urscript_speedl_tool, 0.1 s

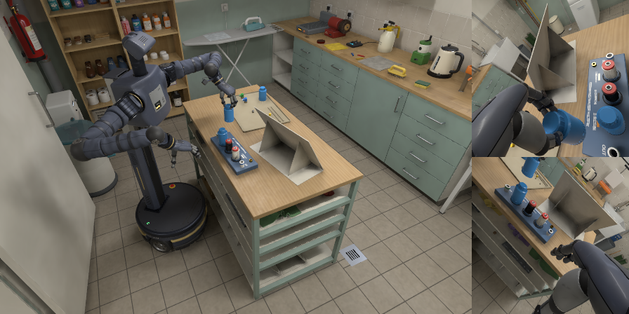R -276 837 1022, 0 100 0, 78 0 63, 96, tips 15 -12 123, 21 106 124, 4 106 125, -13 107 122, -28 104 102. L -86 832 1496, 0 100 0, -90 0 44, 30, tips 15 -24 124, 24 -68 125, 5 -69 125, -10 -43 56, -22 -42 51. Base. Camera 1930, -3 63 78, 100 5 0

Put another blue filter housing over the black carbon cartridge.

speedl(in_tool([0.000, 0.000, 0.000, 0.00, 0.00, 0.00]), a=5) # right
rq_move(0) # right
set_thumb([0.000, 0.000, 0.000]) # right
set_index([0.000, 0.000, 0.000]) # right
set_middle([0.000, 0.000, 0.000]) # right
set_ring([0.000, 0.000, 0.000]) # right
set_little([0.000, 0.000, 0.000]) # right
speedl(in_tool([0.215, -0.082, -0.050, -0.01, 0.00, -0.49]), a=5) # left
rq_move(214) # left
set_thumb([0.000, 0.000, 0.000]) # left
set_index([0.000, 0.000, 0.000]) # left
set_middle([0.000, 0.000, 0.000]) # left
set_ring([0.000, 0.000, 0.000]) # left
set_little([0.000, 0.000, 0.000]) # left
set_base([0.000, 0.000, 0.00])
